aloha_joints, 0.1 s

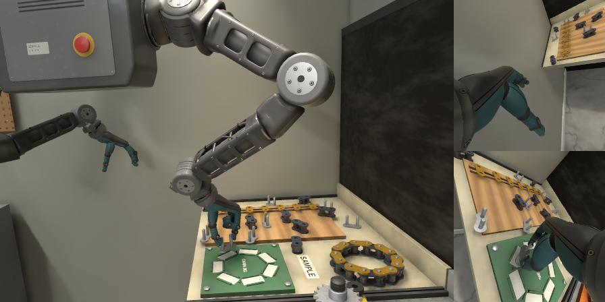R joints -39 58 -53 124 -36 -83 125, 73 -310 64, -9 -8 -99, 74 -68 -2, 23, tips 15 20 124, 15 72 125, 6 45 63, -10 43 56. L joints -17 21 -17 130 27 -71 -18, 352 121 209, -1 -1 -100, -71 71 0, 96, tips 15 12 123, 21 -106 124, 4 -106 125, -13 -107 122. Torso joints 609. Base. Camera -713 -439 456, 97 14 -18, 14 -99 -5
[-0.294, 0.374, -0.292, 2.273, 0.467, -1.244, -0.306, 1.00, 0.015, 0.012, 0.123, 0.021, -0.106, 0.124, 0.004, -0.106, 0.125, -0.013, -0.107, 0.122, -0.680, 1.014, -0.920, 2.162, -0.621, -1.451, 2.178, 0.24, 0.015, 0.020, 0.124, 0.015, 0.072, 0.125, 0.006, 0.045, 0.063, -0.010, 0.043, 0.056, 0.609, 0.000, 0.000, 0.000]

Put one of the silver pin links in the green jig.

[-0.295, 0.374, -0.292, 2.273, 0.467, -1.244, -0.306, 1.00, 0.015, 0.012, 0.123, 0.021, -0.106, 0.124, 0.004, -0.106, 0.125, -0.013, -0.107, 0.122, -0.671, 0.996, -0.920, 2.131, -0.621, -1.432, 2.180, 0.08, 0.016, 0.031, 0.122, 0.017, 0.061, 0.123, 0.006, 0.045, 0.063, -0.010, 0.043, 0.056, 0.609, 0.000, 0.000, 0.000]
